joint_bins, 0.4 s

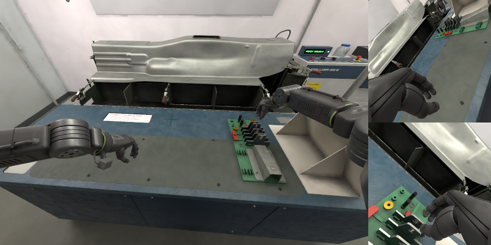R joints 96 42 -114 50 98 -42 14, 705 -388 895, 0 0 -100, 100 -7 0, 13, tips 13 27 105, 20 52 106, 5 52 105, -8 34 56, -18 33 50. L joints 118 70 -120 137 68 -52 45, 422 183 936, 0 0 -100, -87 50 0, 13, tips 13 -27 104, 20 -52 105, 5 -52 105, -8 -34 56, -18 -33 50. Torso joints 651. Base. Head 0 40. Camera 139 0 1331, 76 0 -65, 0 -100 0

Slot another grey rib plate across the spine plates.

120 127 127 125 129 136 127 40 128 128 128 128 128 128 128 128 128 128 128 128 128 128 128 128 128 128 128 128 128 128 42 128 128 128 128 128 128 128 128 128 128 128 128 128 128 128 128 128 128 128 128 128
